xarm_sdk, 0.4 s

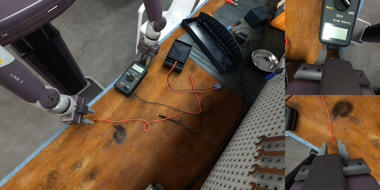R 431 -89 70, 25 22 -94, 65 -76 0, 36. L 395 289 23, 5 -34 -94, -99 -15 0, 36. Camera 672 -90 693, -22 33 -92, 74 66 6
right.set_servo_cartesian([430.5, -88.8, 69.9, -179.8, -19.6, 40.4])
right.set_gripper_position(327)
left.set_servo_cartesian([395.1, 289.3, 23.3, 179.9, -20.1, -81.3])
left.set_gripper_position(323)

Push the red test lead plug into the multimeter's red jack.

right.set_servo_cartesian([436.9, -85.8, 42.4, -179.5, -19.9, 43.9])
left.set_servo_cartesian([395.0, 289.2, 23.2, 179.8, -20.2, -81.2])
left.set_gripper_position(4)
